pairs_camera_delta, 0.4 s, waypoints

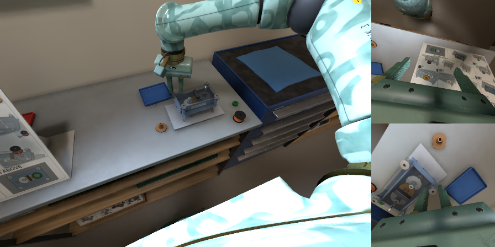R -36 -125 516, 0 57 82, -99 -12 8, 25. L -422 27 193, 1 57 82, -94 29 -19, 110. Base. Head -21 55. Camera 1279, 0 -57 -82

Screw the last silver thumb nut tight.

R: position x=+0 y=+0 z=+0 rotation rx=+0.0 ry=-31.4 rz=-45.9 | L: position x=+0 y=+0 z=+0 | base forward=+0 left=+0 turn_left=+0.0
